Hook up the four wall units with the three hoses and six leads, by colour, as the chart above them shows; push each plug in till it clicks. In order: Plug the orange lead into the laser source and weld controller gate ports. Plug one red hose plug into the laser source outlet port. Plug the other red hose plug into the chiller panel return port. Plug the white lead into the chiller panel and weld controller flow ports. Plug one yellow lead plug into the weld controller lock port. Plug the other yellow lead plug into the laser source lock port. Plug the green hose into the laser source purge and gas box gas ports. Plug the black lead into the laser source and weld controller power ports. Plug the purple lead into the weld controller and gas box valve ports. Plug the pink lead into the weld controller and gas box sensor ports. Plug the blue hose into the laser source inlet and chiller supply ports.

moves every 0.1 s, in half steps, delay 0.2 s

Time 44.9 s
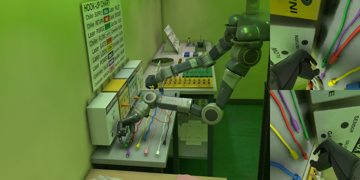C520 R514673724510570570402494521010t515529624i515564625m506544575r490540566l479539560e607626711 L471676550488571430599506488003t515466624i515440626m506457574r490460566l478461559e574646550

R504516498 L503514500t500499499i500502499
R503514500 L506508499t500505500i499494500m500500501
R501510498 L508504499t500510501i498489501m500500501r500500501
R501508498 L508500499t500509501i499490501
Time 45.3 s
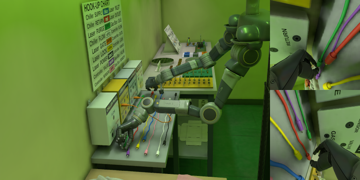C520 R514676724511570570402494521010t515529624i515564625m506544575r490540566l479539560e607628710 L470681547491571430600506494000t515462623i516446624m506456573r490460566l479460559e573646550

R501508498 L508498499
R501506498 L508498499i500497500
R501504498 L506500502t500502500
R503504500 L501500506t500501500
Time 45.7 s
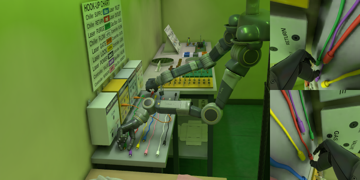C520 R514679724510570570402494521010t515529624i515564625m506544575r490540566l479539560e607628709 L471681547491571430600506493011t515472624i515435625m506456575r490460566l479461559e574646550

R503506500 L499498514
R501506498 L500498526
R501504498 L502498530
R503504500 L504500531
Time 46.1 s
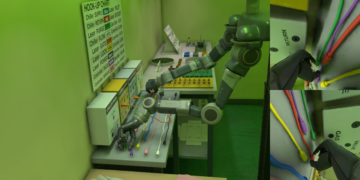C520 R514680724510570570402494521010t515529624i515564625m506544575r490540566l479539560e607629709 L471682548491571430600506493013t514473624i515434625m506456575r490460566l479461559e574646551

R503504500 L503502525t501494499i501506499m500500499r500500499
R503504500 L504504521t502485496i502514496m500500497r500500497l500500498
Rt501500500 L503504510t503477493i503522492
L502502504m500500497r500500497l500500497
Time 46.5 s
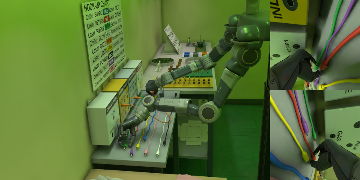C520 R514682724510570570402494521010t514529624i515564625m506544575r490540566l479539560e607629708 L471682555491571430600506493011t514472624i516435625m506456574r490460566l479461559e572645553

Lt503489497i501510497m500500497r500500497
Rt503499501 Lt503493499i501506499m500500497l501499498
Rt502504500i500495500 Lt503486496i502513496m500500497r500500497l501499498
L501500498t505479492i504520492m500500497r500500497l500500498
